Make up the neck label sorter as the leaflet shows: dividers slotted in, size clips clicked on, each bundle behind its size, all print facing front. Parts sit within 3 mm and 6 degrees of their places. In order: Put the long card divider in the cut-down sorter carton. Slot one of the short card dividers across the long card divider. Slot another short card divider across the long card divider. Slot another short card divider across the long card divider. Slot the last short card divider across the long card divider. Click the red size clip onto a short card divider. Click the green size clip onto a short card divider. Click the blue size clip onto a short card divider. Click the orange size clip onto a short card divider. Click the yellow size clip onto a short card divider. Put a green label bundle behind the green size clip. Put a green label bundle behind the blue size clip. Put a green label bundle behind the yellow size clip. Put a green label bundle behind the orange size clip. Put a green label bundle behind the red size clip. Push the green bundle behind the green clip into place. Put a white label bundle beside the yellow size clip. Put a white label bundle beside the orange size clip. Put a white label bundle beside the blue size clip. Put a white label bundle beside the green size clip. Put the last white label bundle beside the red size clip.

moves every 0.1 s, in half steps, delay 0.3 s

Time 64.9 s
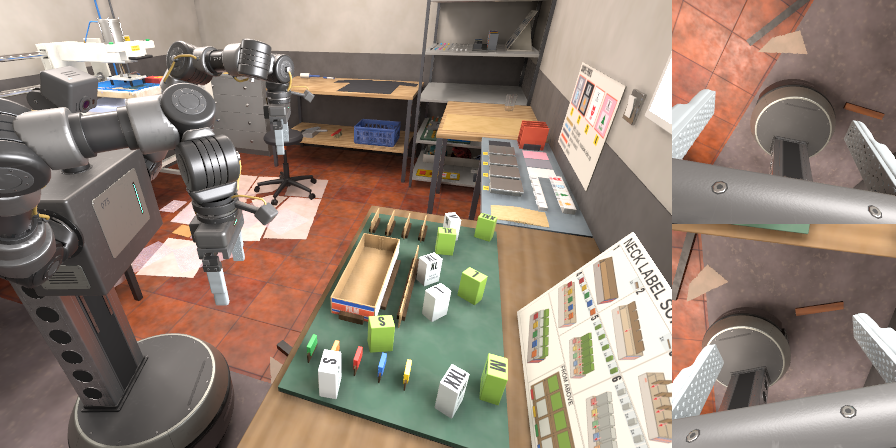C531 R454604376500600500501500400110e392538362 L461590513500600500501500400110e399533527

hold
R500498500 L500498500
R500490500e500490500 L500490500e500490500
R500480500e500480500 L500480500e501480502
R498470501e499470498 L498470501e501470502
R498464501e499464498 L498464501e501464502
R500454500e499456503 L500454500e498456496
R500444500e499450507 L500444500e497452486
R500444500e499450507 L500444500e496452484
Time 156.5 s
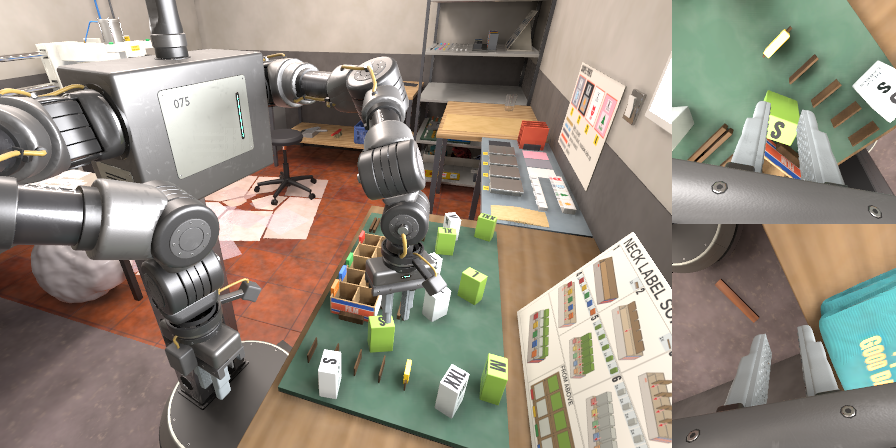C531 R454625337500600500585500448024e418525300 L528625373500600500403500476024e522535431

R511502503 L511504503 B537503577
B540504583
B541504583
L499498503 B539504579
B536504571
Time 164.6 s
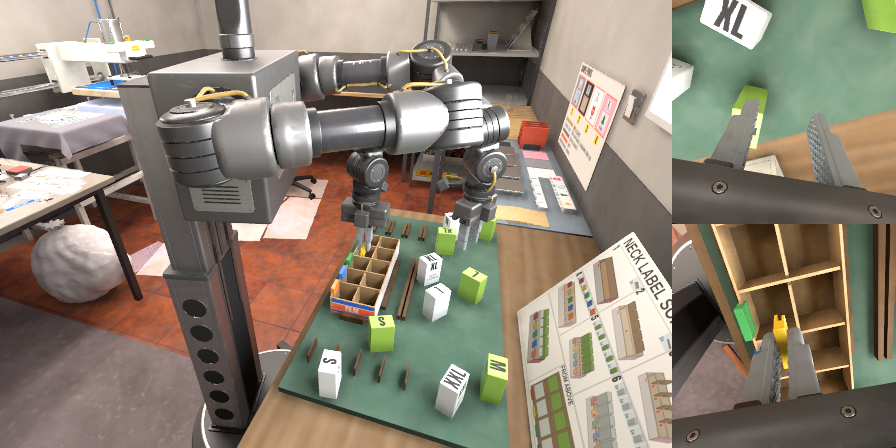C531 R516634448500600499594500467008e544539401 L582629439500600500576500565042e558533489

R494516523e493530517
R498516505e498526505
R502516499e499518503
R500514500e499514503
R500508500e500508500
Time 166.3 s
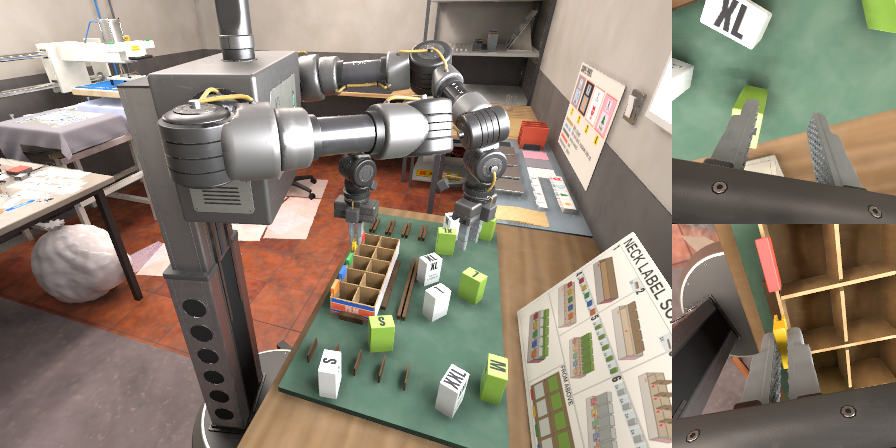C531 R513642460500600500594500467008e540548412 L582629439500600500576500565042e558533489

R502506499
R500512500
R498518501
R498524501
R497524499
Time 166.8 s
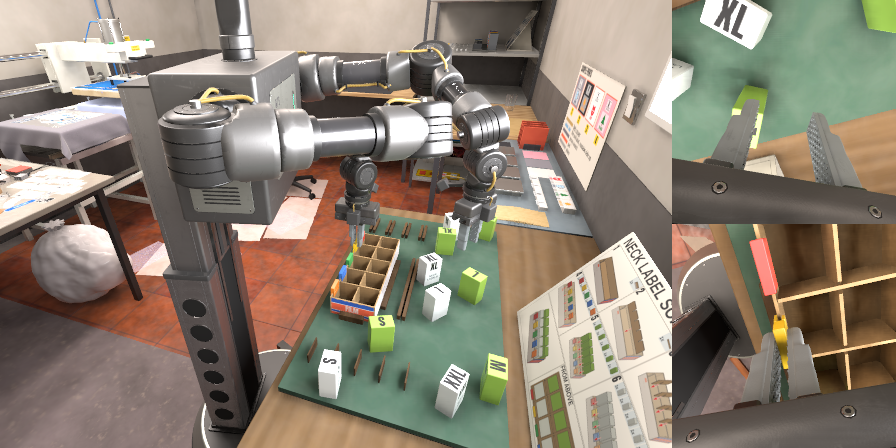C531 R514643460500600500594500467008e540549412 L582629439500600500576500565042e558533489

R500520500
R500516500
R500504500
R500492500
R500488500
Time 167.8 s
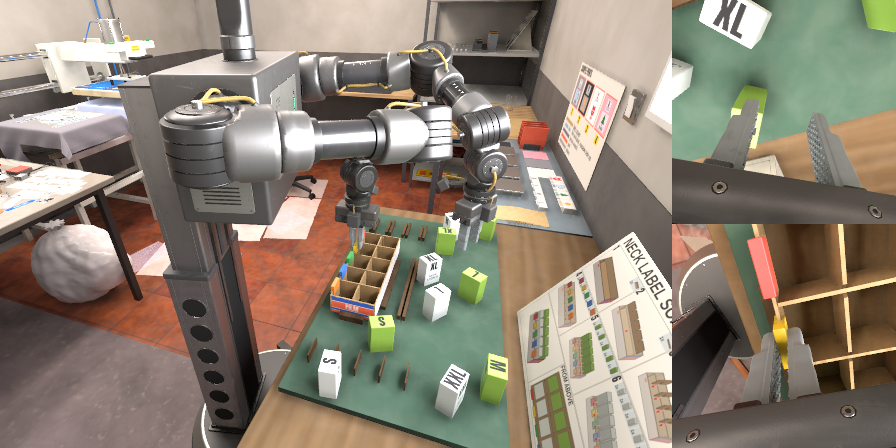C531 R514644460500600500594500467008e540550412 L582629439500600500576500565042e558533489

R499504498500500500534
R499508498
hold
hold
R501498502
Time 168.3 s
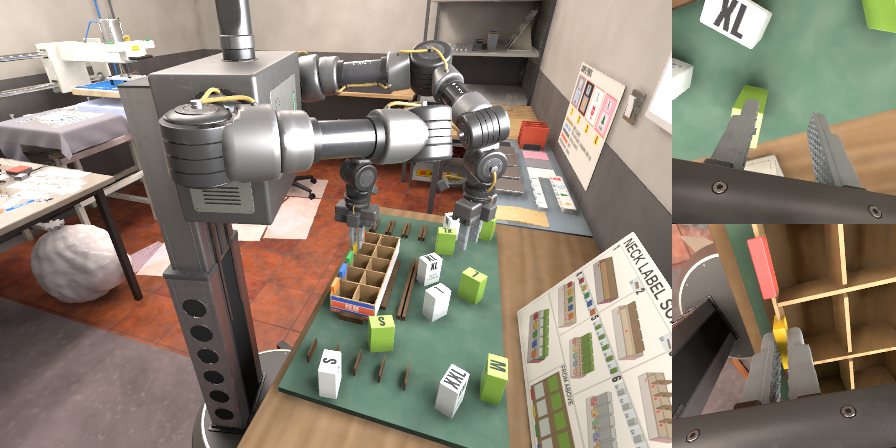C531 R514645460500600500594500467020e540551412 L582629439500600500576500565042e558533489

R500494500
R500484500
R500470500 L501500497
R499440498 L501500486
R503418492e506432490 L503502471e497500486
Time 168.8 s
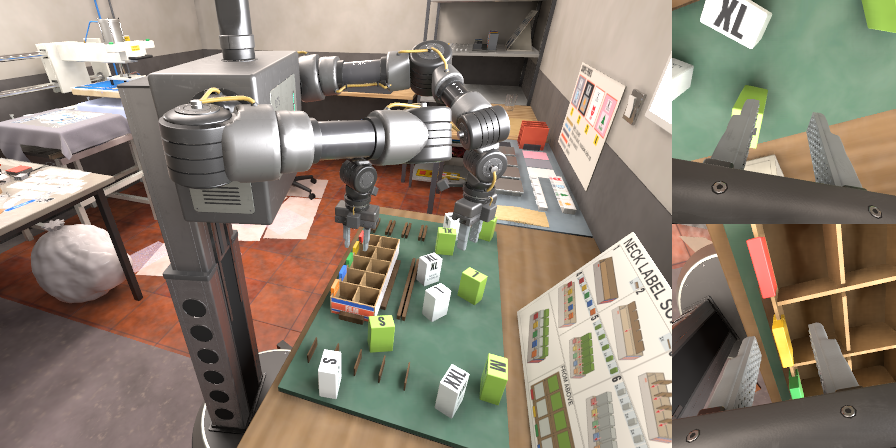C531 R514645460500600500594500467042e540550412 L582629439500600500576500565042e558533489

R508418469e507412474 L506516447
R518434439e514418445 L510534429
R527462405500502500500e521448412 L509540432
R535484378 L508534451
R538498367 L503520476
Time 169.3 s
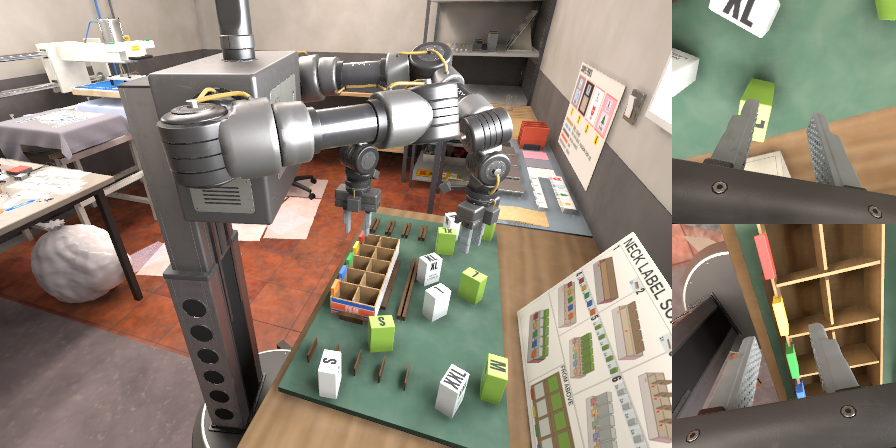C531 R515629457500600500594500467042e542534406 L583631432500600500576500565042e556536478

R538500367498502501500
R538502367498502501500
R538504367498502501500
R538508362e479498348
R537510365500502500500e466500350 L501500497
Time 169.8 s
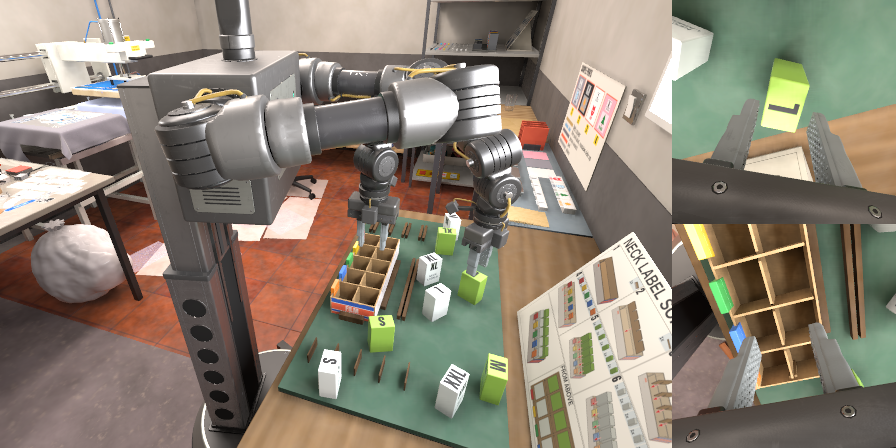C531 R523626427500600500594500465042e546531374 L584636423500600500576500565042e553541471

R536512370e457500358
R534512380498502501500
R526508407
R518506439
R507502471499502498500
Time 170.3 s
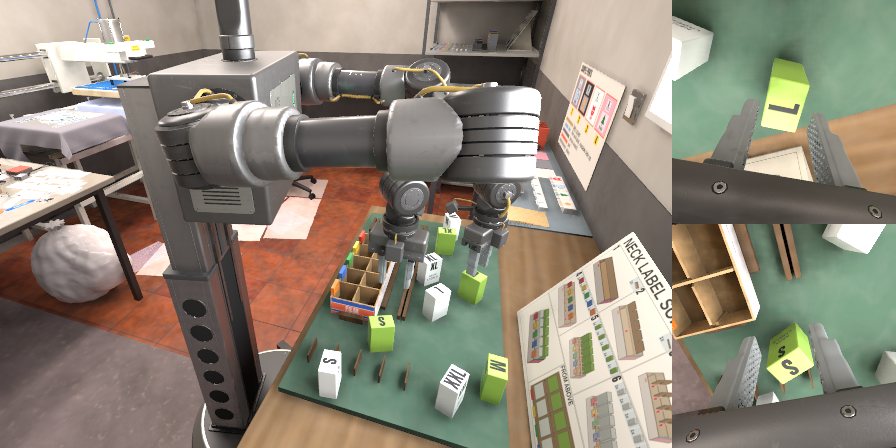C531 R533628394500600501593501464042e538532337 L584636423500600500576500565042e553541471

hold
hold
R501500502
hold
L500506500
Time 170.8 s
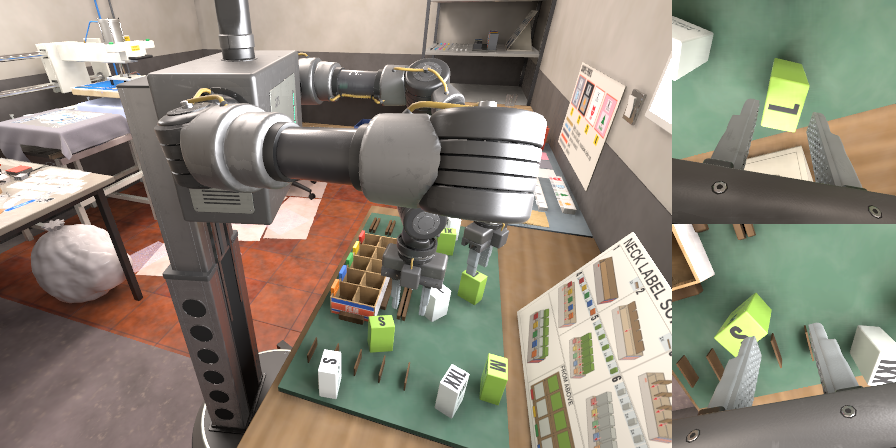C531 R536629383500600500593500463042e534532329 L584636423500600500576500565042e553541471

L498520501
L498532501
L498540501
L500534500
L500520500
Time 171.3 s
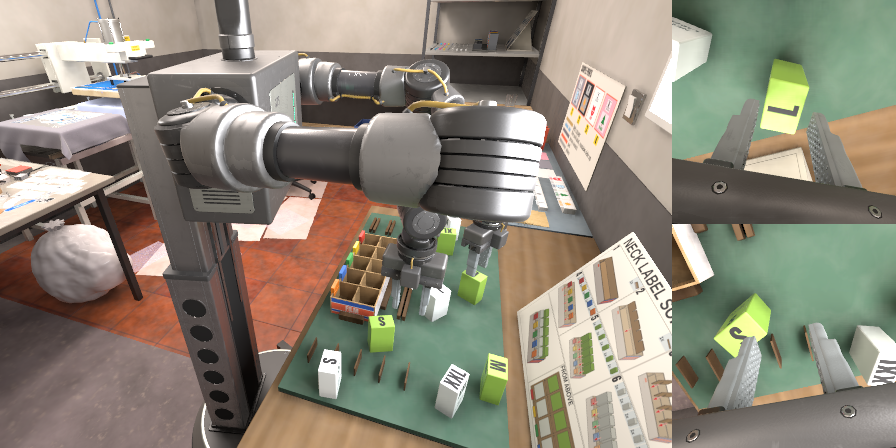C531 R536629383500600500593500463042e534532329 L584639423500600500576500565042e553543470

hold
hold
hold
L500500500500500500460
L500500500500500500460
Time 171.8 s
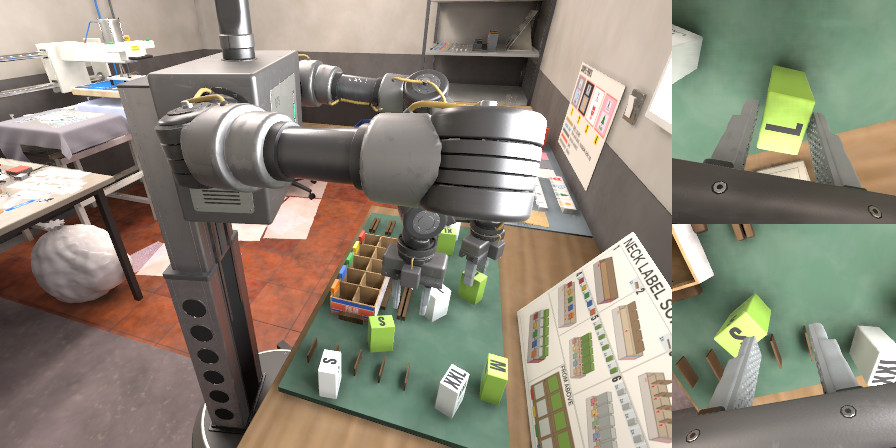C531 R536629383500600500593500463042e534532329 L584644423500600500576500565042e553547469

L500500500500500500460
L500500500500500500490
R507496496 L500492500500500500490
R520490487 L498478501500500500490
R543488470 L498452501
R570494452 L498424501500498500500
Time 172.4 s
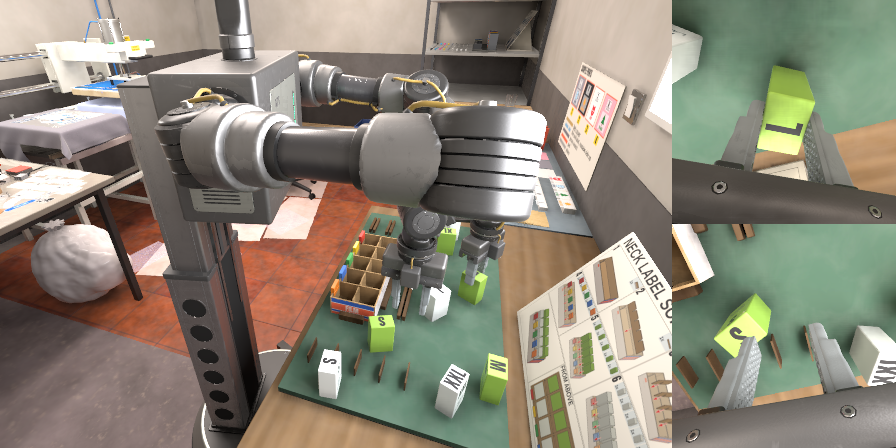C531 R536629383500600500593500463042e534532329 L584644423500600500576500565033e553547469

R593498435 L487408505500484500500
R604502427e484496479 L466412509500464500500
R607512428 L440436518501436502500
R604530432 L416462526501412502500
R586542444 L403486531499398503500
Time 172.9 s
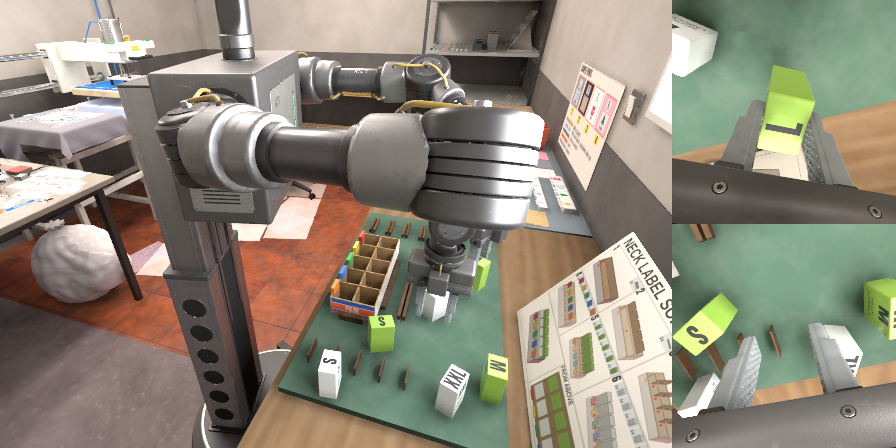C531 R551628373500600500593500463042e529531323 L582629424501600500571500570033e555534475

R562542458 L400496530498394501500e512504548
R534530475 L402500529501396502500e505486531
R515516490 L398502529501394502500e501486515
R501504497 L398504529501392502500e501486511
L397510532499392503500e499496503
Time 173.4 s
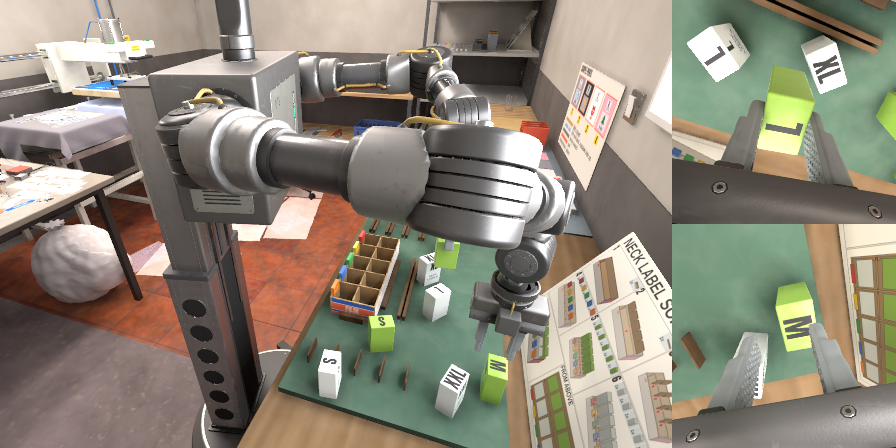C531 R572635359499600500593501463042e531537324 L562622430501600499502501600033e558533488

L401516532499396503500e498502496
L408522528499402503500e497502486
L419524522501414502500e497508477
L447524515501444502500e500514482
L471524509501470502500
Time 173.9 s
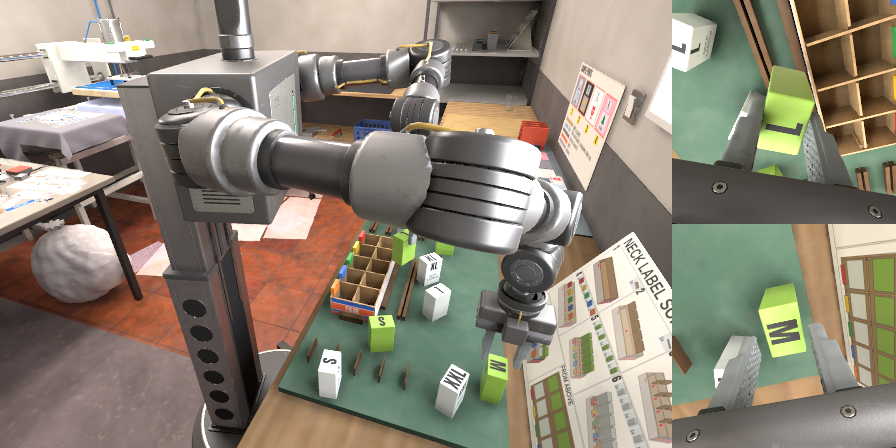C531 R573637358500600500593500463042e531537325 L537624437501600499423501564033e558532489

L488518504
L496512502
hold
hold
L500502500
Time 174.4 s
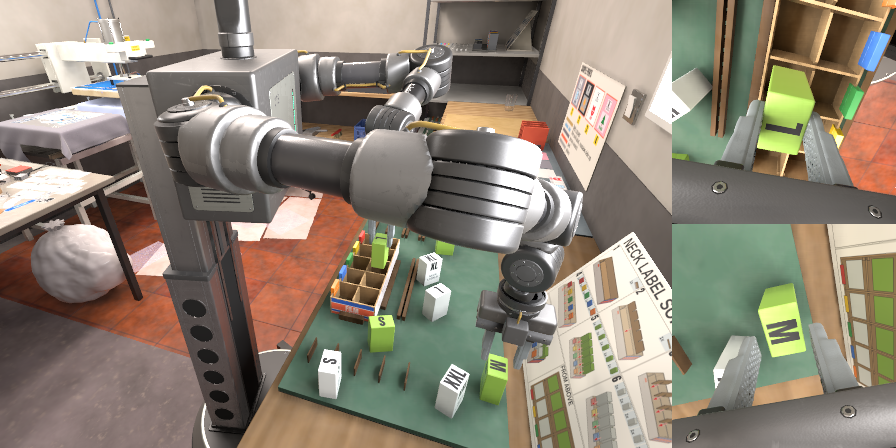C531 R573637358500600500593500463042e531537325 L528629440500600500406500533033e558535486

L498512501
L498526501
L498546501
L500558500
R500500500 L499556498
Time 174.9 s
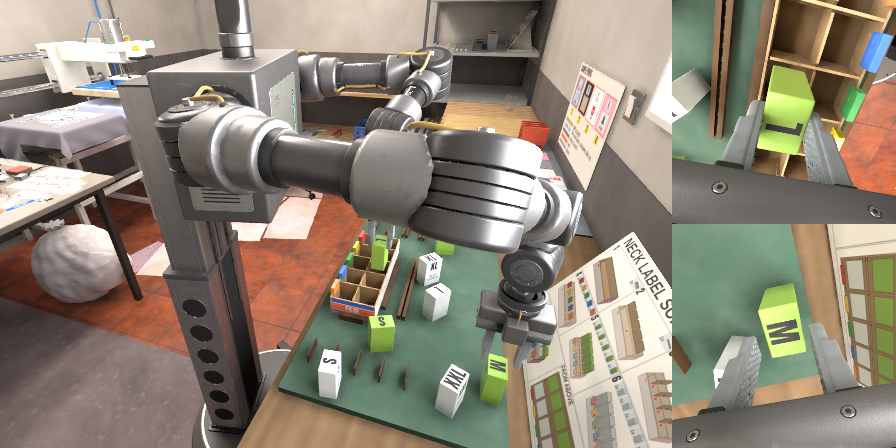C531 R573636358500600500593500463042e531537325 L528631440500600500406500533033e558537485

L500542500
L500522500
hold
hold
L500502500500500500510
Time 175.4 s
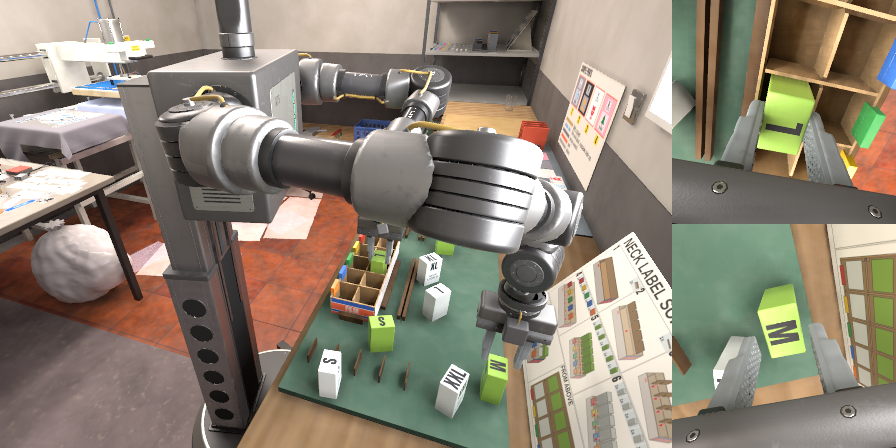C531 R573637358500600500593500463042e531537325 L528643440500600500406500533033e558547485

L500502500500500500509
hold
hold
L498496501
L498484501
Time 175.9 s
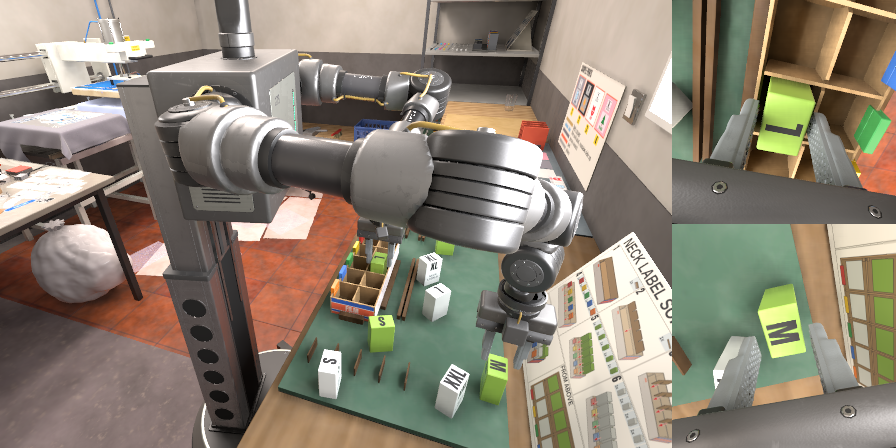C531 R573637358500600500593500463042e531537325 L528644440500600500406500533042e558548485

L500470500
L500456500
L504452503500502500500
L520466512500514500500
L541482526500532500500
L572496546500556500500e509478570
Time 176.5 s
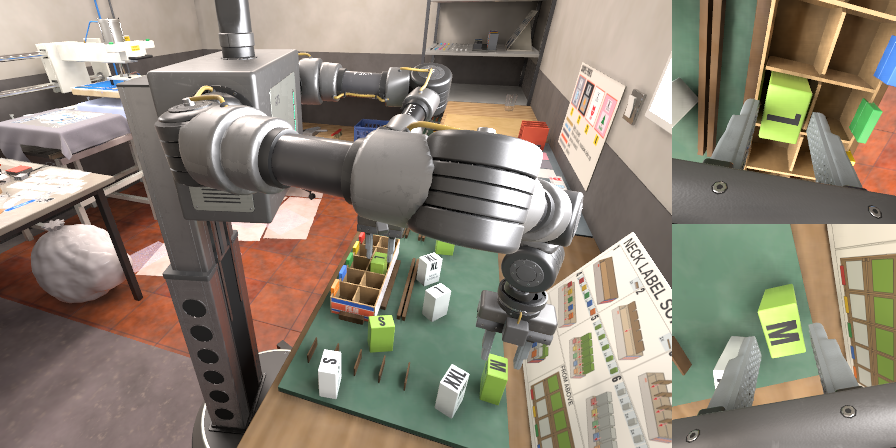C531 R573637358500600500593500463042e531537325 L528637440500600500406500533042e558542485

L596500562500574500500e510472592
L613502574500586500500
L616500575500590500500
L616504575500592500500
L618506574500592500500
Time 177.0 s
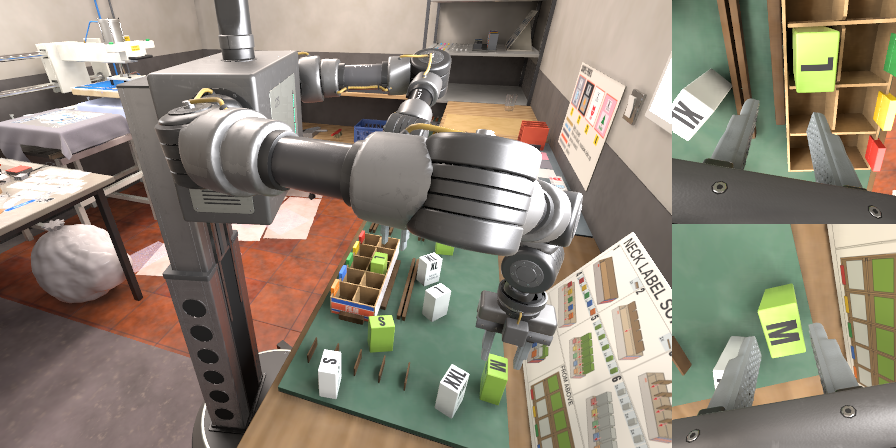C531 R573637358500600500593500463042e531537325 L543634449500600500427500568042e560535503

L612510572500588500500
L604510565499582498500e494482532
L579508551499564498500e496484518
L553502533501544497500e498492505
L524502516501522497500
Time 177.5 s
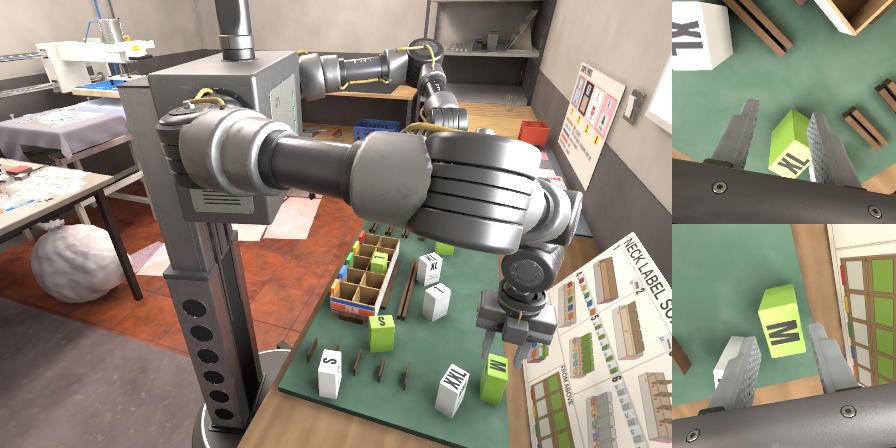C531 R573637358500600500593500463042e531537325 L571636468499600500494500600042e559532518

L510500506
hold
L500500500500500500500
hold
hold
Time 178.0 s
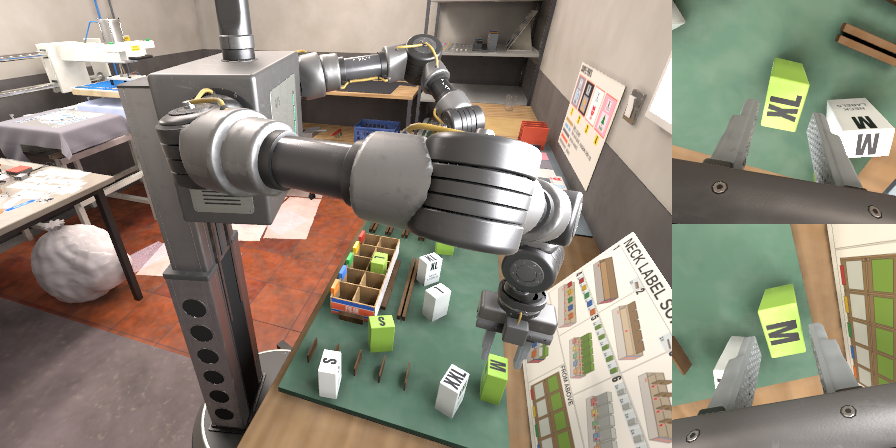C531 R573637358500600500593500463042e531537325 L581636474500600500520500598042e559532519

R498512501 L497512499
R498524501501502502500 L495524498
R498538501 L496538500
R500540500500502500500 L500540500
R500528500 L500528500
hold
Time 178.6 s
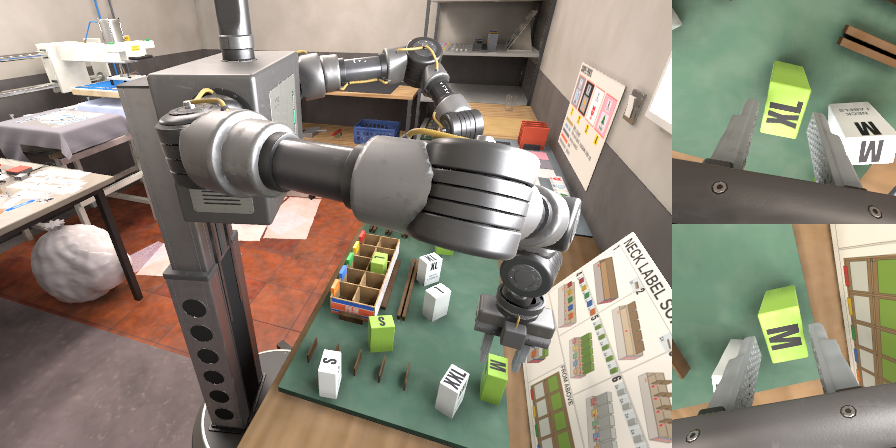C531 R573641358499600500593501462042e532540325 L580640473500600500520500598042e559535519

hold
hold
hold
R500500500 L500500500500500500460
L500500500500500500460
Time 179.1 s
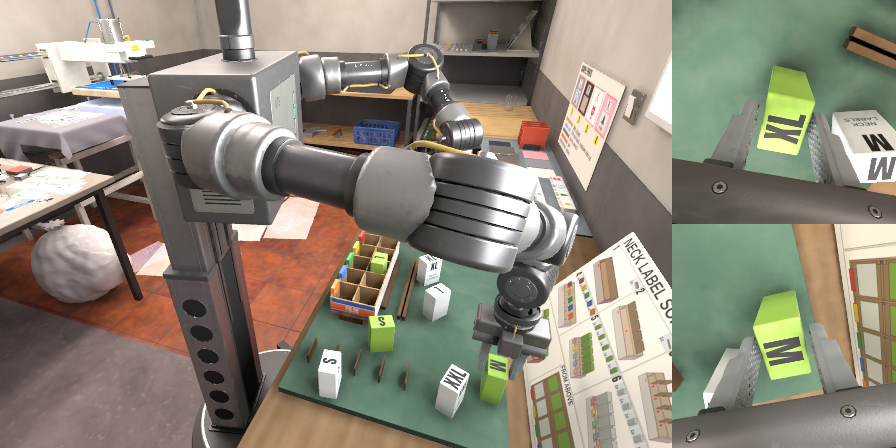C531 R573644358500600500593500462042e532542326 L580644473500600500520500598042e559537518

L500500500500500500460
hold
L500500500500500500490
L500500500500500500490
L500492500500500500490
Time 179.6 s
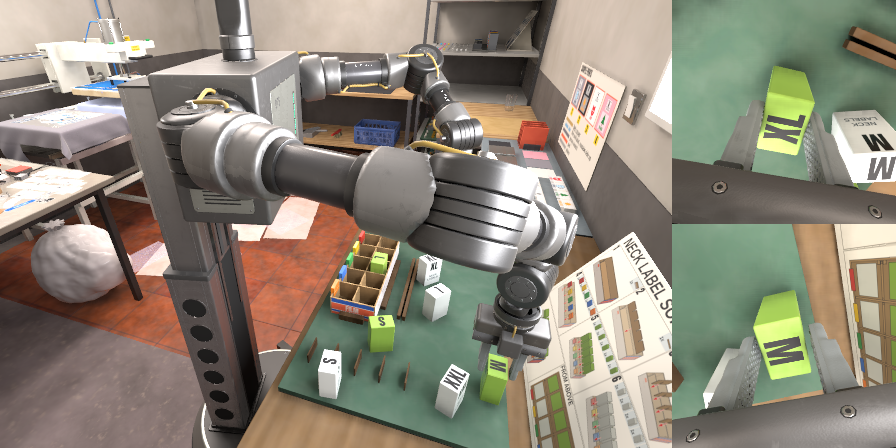C531 R573644358500600500593500462042e532542326 L580644473500600500520500598033e559537518

L499480498
L488454490500490500500
L468424474500478500500
L441404452501460502500
L416400431501442502500
L400422417501428502500e497456452
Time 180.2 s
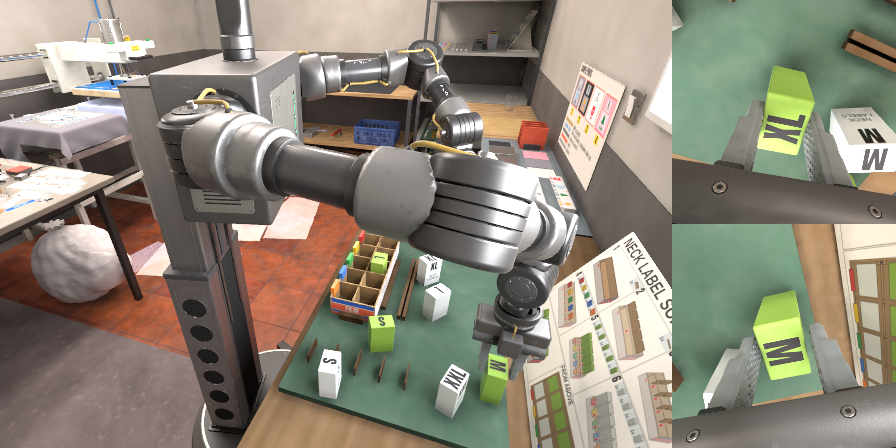C531 R573644358500600500593500462042e532542326 L578636471500600500514500599033e559532519

L394450411500424500500e499474430
L392478410501422502500e502492418
L391492408501422502500
L389502409500422500500
L390506411500422500500
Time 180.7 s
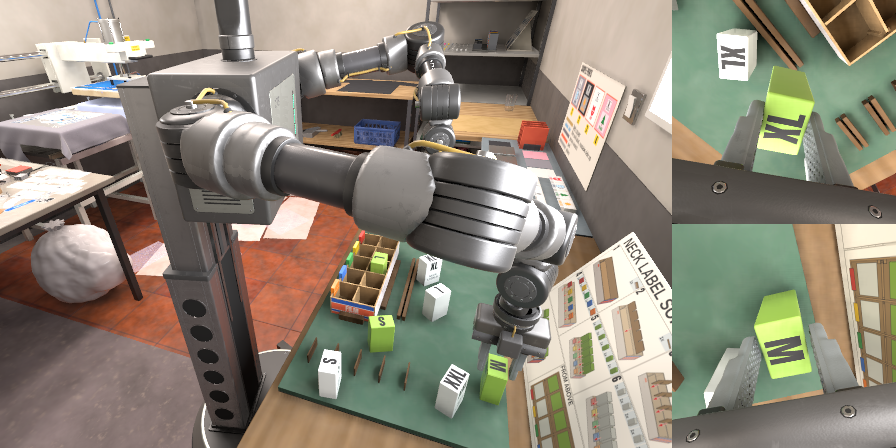C531 R573644358500600500593500462042e532542326 L555620452500600500458500591033e558523507

L394510414498426501500e480508384
L407512422498432501500e472496391
L428512441500448500500e475496414
L454508463500466500500
L477502483498482501500
